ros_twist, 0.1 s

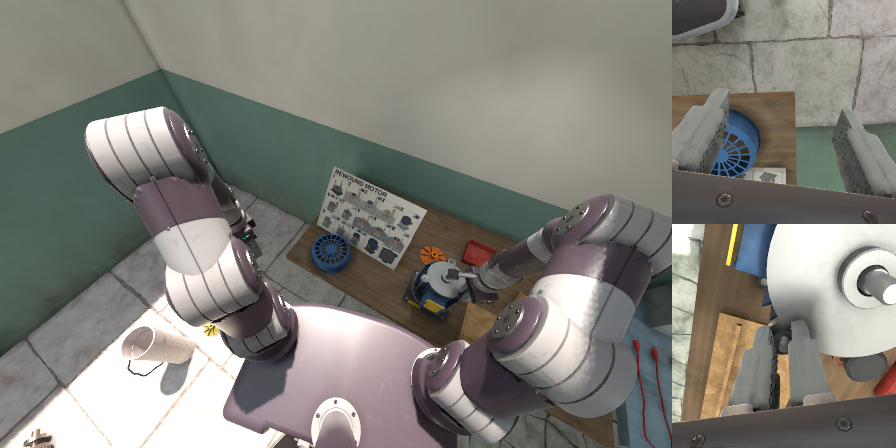R 336 -314 195, 0 0 -100, 97 24 0, 14. L 269 378 297, 1 0 -100, 47 88 0, 80. Base. Camera 11 20 914, 55 16 -82, 27 -96 0

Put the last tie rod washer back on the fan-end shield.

right_twist: {linear: {x: 0.002, y: -0.006, z: 0.000}, angular: {x: 0.00, y: 0.00, z: 0.00}}
right_gripper: {position: 0.029}
left_twist: {linear: {x: 0.000, y: 0.000, z: 0.000}, angular: {x: 0.00, y: 0.00, z: 0.00}}
left_gripper: {position: 0.080}
cmd_vel: {linear: {x: 0.000, y: 0.000}, angular: {z: 0.00}}
